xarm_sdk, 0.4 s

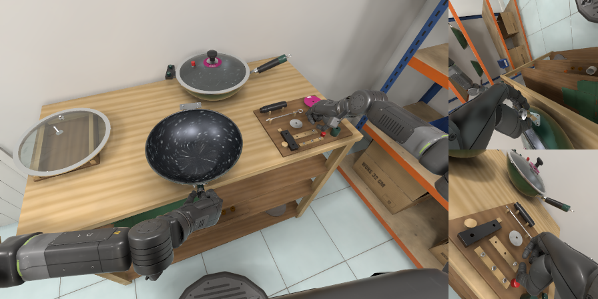R 568 -444 39, 8 -9 -99, 91 42 3, 2, tips 17 34 107, 18 59 108, 7 43 74, -10 40 66, -22 39 59. L 336 0 88, 88 0 -47, 18 92 34, 18, tips 15 -28 124, 24 -59 125, 5 -63 125, -10 -43 56, -22 -42 51. Base. Head -10 52. Camera 66 -15 631, 60 -11 -79, -17 -98 0
right.set_servo_cartesian([568.1, -444.4, 39.0, 178.0, 6.8, 114.5])
right.set_gripper_position(13)
right.move_thumb(17.3, 34.5, 106.7)
right.move_index(18.2, 58.7, 108.4)
right.move_middle(6.7, 43.2, 73.9)
right.move_ring(-9.8, 40.1, 66.1)
right.move_little(-21.7, 39.2, 59.2)
left.set_servo_cartesian([336.0, 0.2, 88.5, 144.2, 54.8, 138.5])
left.set_gripper_position(160)
left.move_thumb(14.6, -28.1, 124.1)
left.move_index(23.8, -58.9, 125.1)
left.move_middle(5.3, -63.4, 125.2)
left.move_ring(-10.0, -43.0, 55.5)
left.move_little(-21.9, -41.7, 50.6)
base.move(0.0, 0.0, 0.0)
head.move(-9.9, 52.1)

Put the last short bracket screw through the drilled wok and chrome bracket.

right.set_servo_cartesian([567.4, -445.2, 23.2, 178.8, 6.9, 114.1])
right.set_gripper_position(44)
right.move_thumb(17.3, 32.5, 106.7)
right.move_index(17.2, 61.7, 108.4)
right.move_middle(6.6, 43.3, 73.7)
right.move_ring(-9.8, 40.1, 66.2)
right.move_little(-21.3, 39.3, 58.6)
left.set_servo_cartesian([336.3, 0.2, 88.5, 144.3, 54.8, 138.5])
left.set_gripper_position(28)
left.move_thumb(14.4, -48.8, 117.2)
left.move_index(22.7, -54.1, 124.0)
left.move_middle(5.2, -47.1, 117.9)
left.move_ring(-10.2, -43.3, 56.0)
left.move_little(-21.5, -41.7, 50.7)
base.move(0.0, 0.1, 0.0)
